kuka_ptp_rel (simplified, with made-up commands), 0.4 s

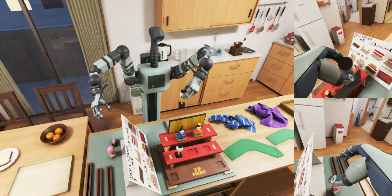R joints 160 2 -56 99 -55 -13 44, 522 -396 362, 40 51 -76, 79 -62 0, 52, tips 12 7 104, 20 72 106, 5 72 105, -8 34 55. L joints 146 25 56 73 32 -47 -11, 554 47 437, -17 -55 -81, -96 29 1, 31, tips 13 -16 105, 20 -59 105, 6 -60 105, -8 -36 47. Torso joints 671. Base. Camera 1170 -266 942, -77 13 -62, 19 98 -3

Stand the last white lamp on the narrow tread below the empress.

R: PTP_REL {A1 0.00, A2 0.01, A3 0.03, A4 -0.07, A5 0.01, A6 -0.02, A7 0.05}
R: GRIP(52.6)
L: PTP_REL {A1 -4.79, A2 -0.70, A3 -7.61, A4 -13.10, A5 -1.48, A6 -3.81, A7 -3.52}
L: GRIP(16.8)
